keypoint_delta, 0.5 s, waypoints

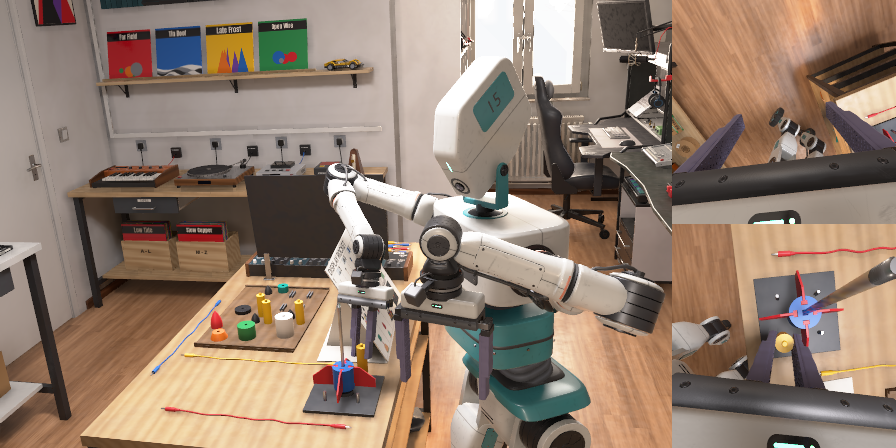R 10 791 1416, -13 96 -25, -89 0 45, 24. L 142 607 971, 0 100 1, -88 0 48, 128. Base. Camera 890, -2 31 95, 100 7 0

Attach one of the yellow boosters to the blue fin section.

R500525499479499512522499490 L500500500
